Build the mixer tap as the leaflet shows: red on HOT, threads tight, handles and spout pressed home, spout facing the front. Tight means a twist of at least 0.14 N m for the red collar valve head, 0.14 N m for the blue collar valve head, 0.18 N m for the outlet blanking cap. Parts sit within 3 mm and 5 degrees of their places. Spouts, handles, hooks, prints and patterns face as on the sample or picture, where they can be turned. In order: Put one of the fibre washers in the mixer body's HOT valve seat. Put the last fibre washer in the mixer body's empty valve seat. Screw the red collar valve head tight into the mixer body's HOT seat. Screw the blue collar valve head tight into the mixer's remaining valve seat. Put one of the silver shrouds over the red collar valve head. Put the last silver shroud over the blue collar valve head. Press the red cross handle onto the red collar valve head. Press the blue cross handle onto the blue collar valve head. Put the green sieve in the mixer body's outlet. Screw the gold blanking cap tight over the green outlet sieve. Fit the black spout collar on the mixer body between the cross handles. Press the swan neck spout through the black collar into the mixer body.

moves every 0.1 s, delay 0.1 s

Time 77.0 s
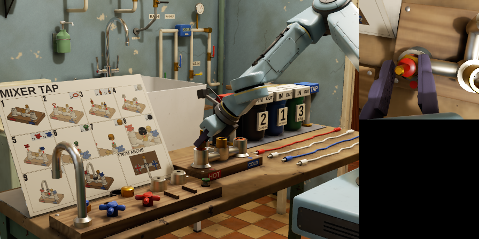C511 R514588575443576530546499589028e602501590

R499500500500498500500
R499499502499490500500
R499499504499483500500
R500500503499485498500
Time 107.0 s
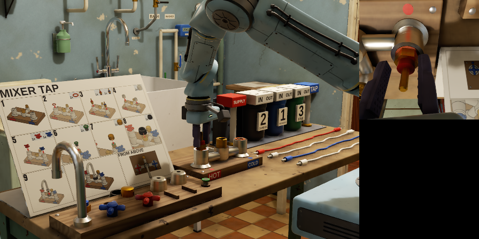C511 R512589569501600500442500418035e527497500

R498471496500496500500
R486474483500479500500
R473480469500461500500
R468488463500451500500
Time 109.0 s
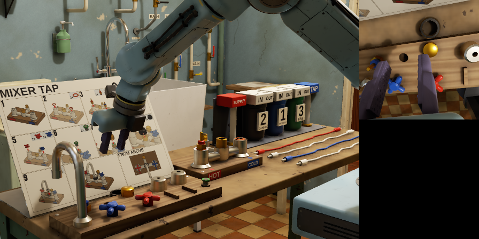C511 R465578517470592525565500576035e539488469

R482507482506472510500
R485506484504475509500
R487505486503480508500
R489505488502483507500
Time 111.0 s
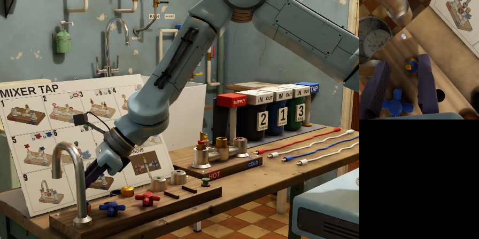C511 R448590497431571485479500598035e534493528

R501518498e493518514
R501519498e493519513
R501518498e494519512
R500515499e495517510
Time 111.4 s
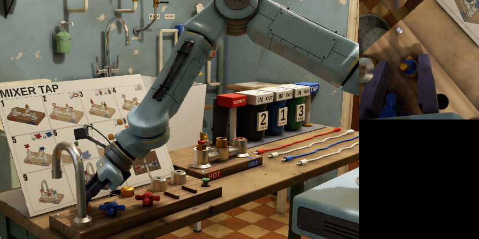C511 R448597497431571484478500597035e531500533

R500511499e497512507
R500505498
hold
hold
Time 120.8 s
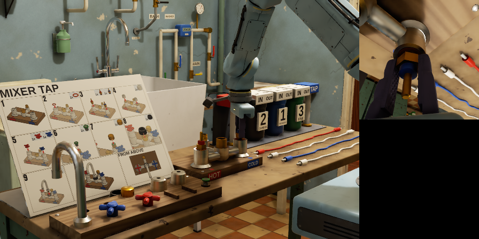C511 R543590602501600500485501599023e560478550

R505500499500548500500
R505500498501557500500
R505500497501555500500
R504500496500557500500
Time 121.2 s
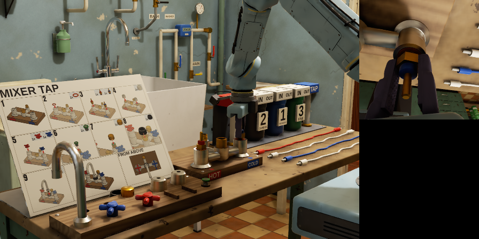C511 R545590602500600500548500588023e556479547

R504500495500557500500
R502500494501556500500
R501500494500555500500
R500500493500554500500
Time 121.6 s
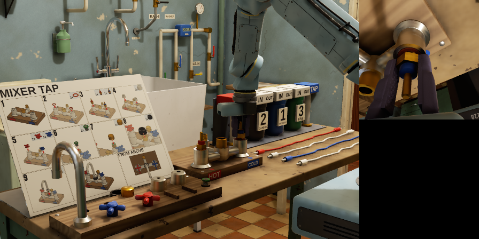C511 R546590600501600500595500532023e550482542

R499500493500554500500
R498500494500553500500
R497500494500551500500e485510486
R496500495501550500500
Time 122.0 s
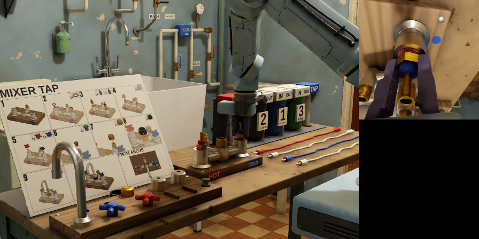C511 R546590598501600500584499445023e544485537

R495500496501550500500
R494500497500550500500
R494500498500549500500
R494500499501549500500
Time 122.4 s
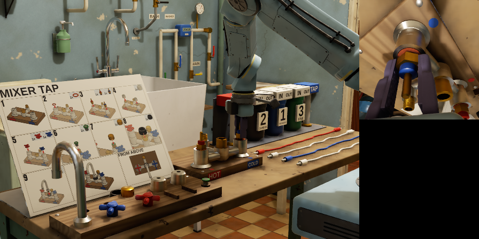C511 R545590596501600499533499406023e539489532

R494500500501548500500
R494500501501549500500e488512492
R494500502501549500500e484518491
R495500502501549500500e480525489
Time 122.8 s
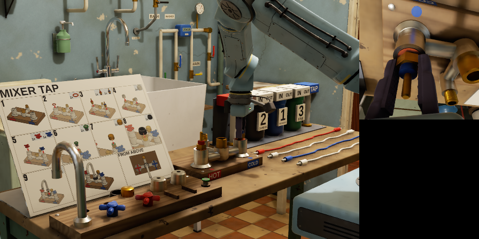C511 R542590596501600499453500412023e535493529

R496500503501548500500e483524491
R496500504501548500500e490515496
R497500504500541500500e496507500
R498500502500522500500
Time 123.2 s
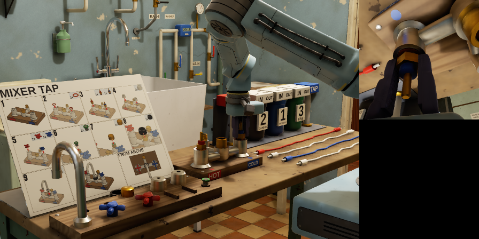C511 R541590598501600500407500464023e528501526

hold
hold
R499500500500500500512
hold
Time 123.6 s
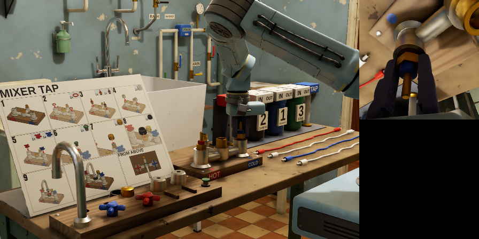C511 R541590598501600500403500476023e528502527

hold
hold
R500500500500499500500
R499500498500492500500
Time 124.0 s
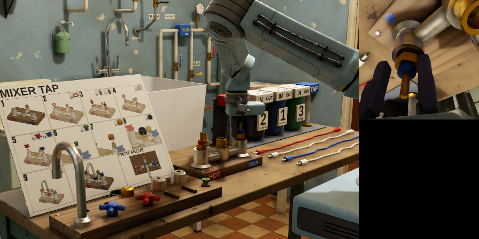C511 R540590598500600500403500476035e528502527

R497499496500482500500
R499499495500470500500
R502500495500459500500
R504500495500454500500
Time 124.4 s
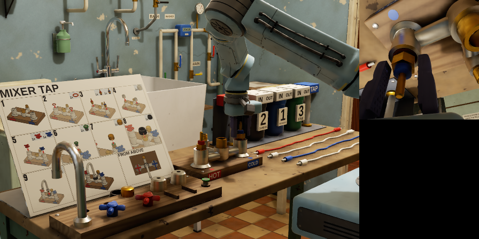C511 R540590597500600500416500445035e528501526

R505500496500453500500e506490501
R506500497500453500500e513482506
R507500498500453500500e513483507
R507499499500453500500e509488505
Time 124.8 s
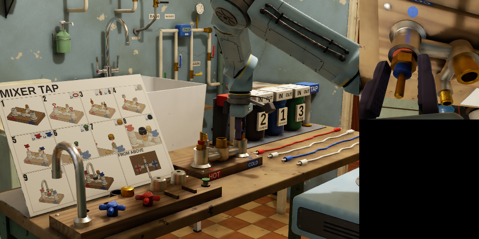C511 R542590595500600500472500404035e531496527

R507500500500453499500
R507500501500453500500
R506500502500452500500
R506500504500451500500
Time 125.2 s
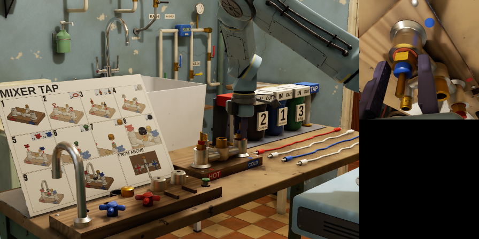C511 R545590595501600500541499409035e535492529

R505500505500451500500
R505500506500451500500
R503500506500450500500
R502500507500448500500
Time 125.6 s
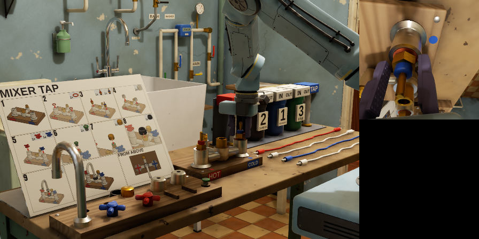C511 R547590597501600500592499460035e539489533

R501499508500447500500e508496510
R500500508500446500500
R497500507499445500500
R496500507499446500500
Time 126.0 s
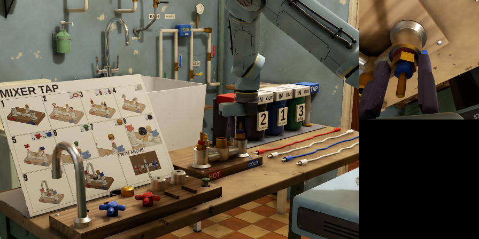C511 R547590600501600500593499538035e543486537

R495500506500445500500
R493500505500443500500
R493500503500443499500
R492500502500444500500
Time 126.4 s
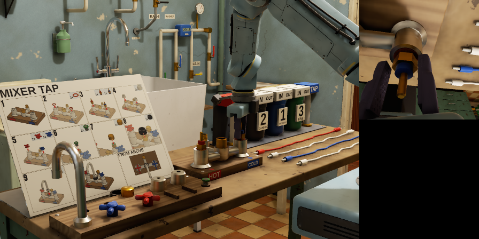C511 R545590603500600500544500590035e547484542

R491500500500444500500
R493500499500443500500
R493500496499443499500
R494499495500444499500
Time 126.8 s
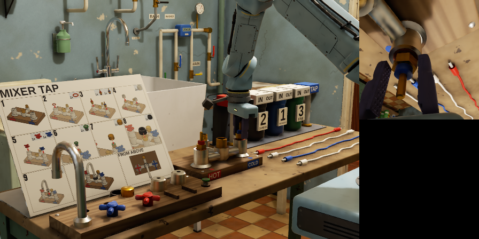C511 R542590603500600500452500587035e552482545

R494500494500444500500
R496500493499444500500
R498500492499443500500
R500500493500451500500
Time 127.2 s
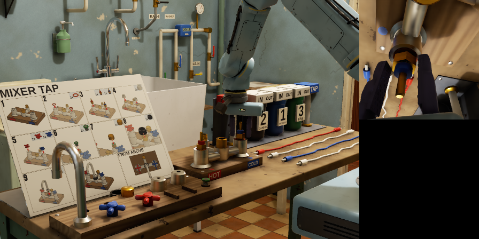C511 R539590600501600500402501522035e557479548

R503500496500464500500
R504500498500479500500
R502500499500491500500
hold
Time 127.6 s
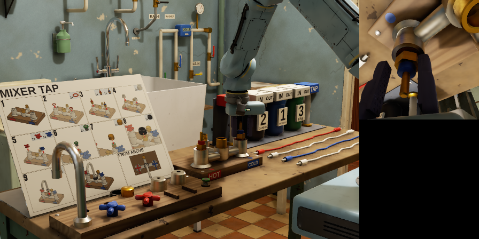C511 R540590598500600500403500476035e562476550

hold
hold
R500500500500500500479
hold
hold
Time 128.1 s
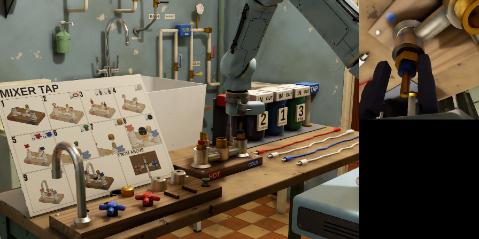C511 R540590598500600500403500475035e563476550

hold
hold
hold
hold
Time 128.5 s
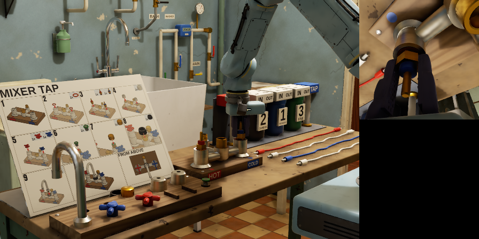C511 R541590598501600500403501475023e563476550

hold
R499500502500524500500
R499500504500547500500
R500500505500556500500
R502500505500556500500
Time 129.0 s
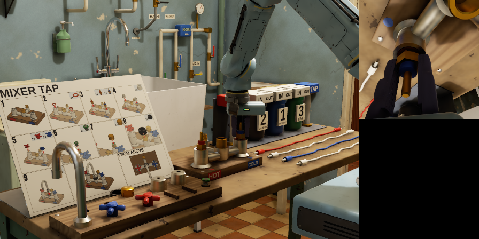C511 R541590599501600500400501508023e560477549

R503500504500556500500
R504500504501557500500
R504500502501556500500
R505500501501556500500
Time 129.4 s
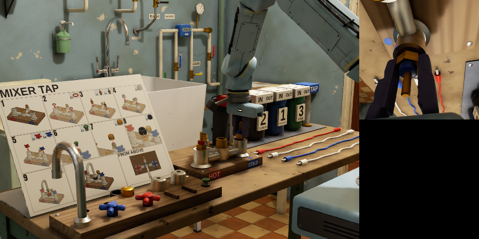C511 R542590601501600500440501580023e553480545

R505500500501556500500
R505500499501556500500
R505500498501556500500
R505500497501555500500
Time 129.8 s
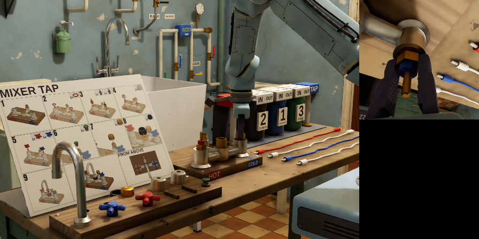C511 R544590602501600499520501598023e548483542

R504500496501556500500
R503500495501556500500
R502500494501556500500
R501500494501554500500e488508488
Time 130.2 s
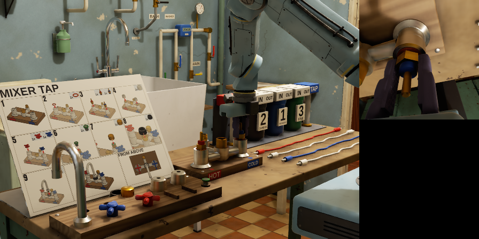C511 R546590600500600499586500551023e543486538

R500500494501552500500e485511486
R499500494500550500500e487510488
R498500494500551500500
R497500495501551500500
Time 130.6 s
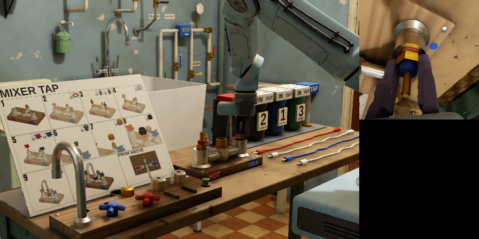C511 R546590598500600499597500475023e538490533

R496500495500550500500
R496500496500550500500
R495500497500549500500
R495500498500548500500
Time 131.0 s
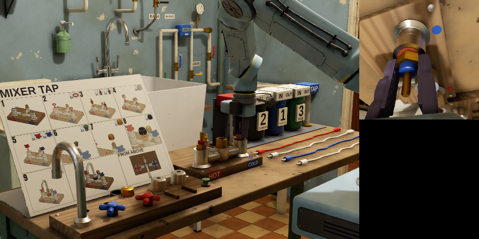C511 R545590597500600500561500421023e535492530

R495500499500548500500
R495500500500549500500e492508494
R495500500500549500500
R495500501500549500500
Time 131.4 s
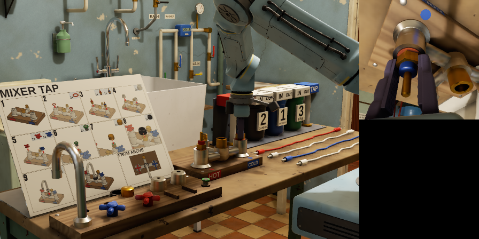C511 R543590596500600500484500401023e532495528

R495500502500549500500
R496500503500549500500e493510497
R497500503500548500500e492512497
R497500504500546500500
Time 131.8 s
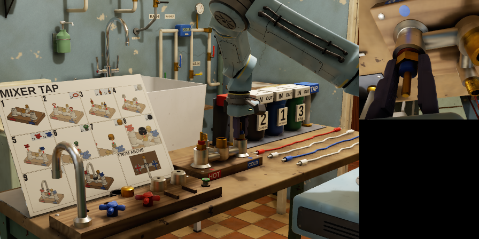C511 R541590597500600500423500437023e530498527

R498500502500528500500
R499500500500510500500
hold
hold
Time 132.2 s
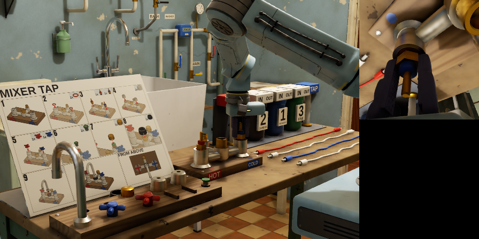C511 R541590598500600500403500475023e529501527

R499500499500500500512
hold
R500500500
hold
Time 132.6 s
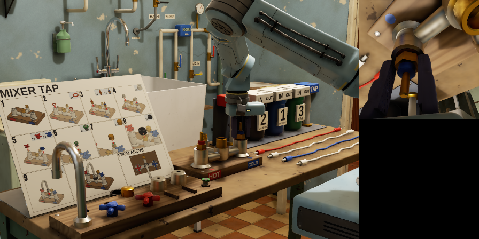C511 R540590598500600500403500476034e529501527

R501500500500498500500
R498500498500490500500
R497500496500480500500
R499500495500467500500
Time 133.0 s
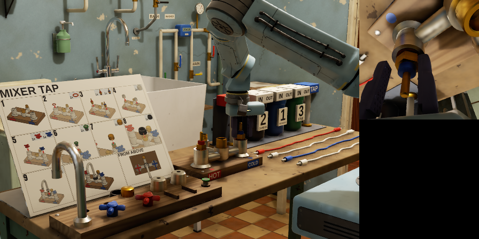C511 R541590598500600500404500474035e529500527

R503500494500457500500
R504500495500454500500
R505500496500453499500
R506500497500453499500
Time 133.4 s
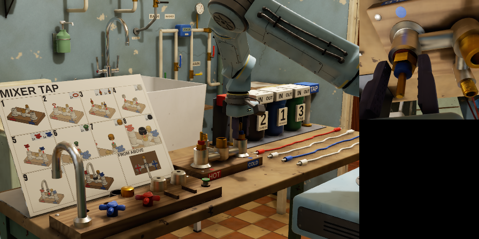C511 R541590596500600500436500423035e530498526

R507500498500453500500
R507500499500453500500
R507500500500453500500
R506500501500453500500
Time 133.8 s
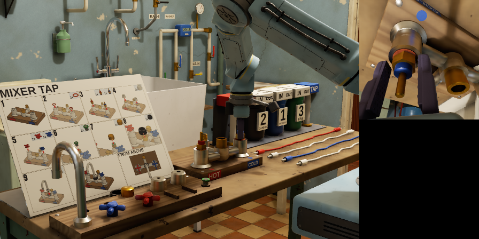C511 R544590595501600500501500400035e532495527

R507500503500452500500
R506500504500451500500
R505500505500451500500
R504500506500450500500
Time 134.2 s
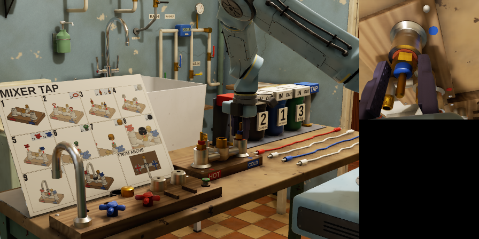C511 R546590596501600500560500420035e536491530

R503500507499449500500e507497509
R502499507500449500500
R501500507500449500500
R499500507500447500500
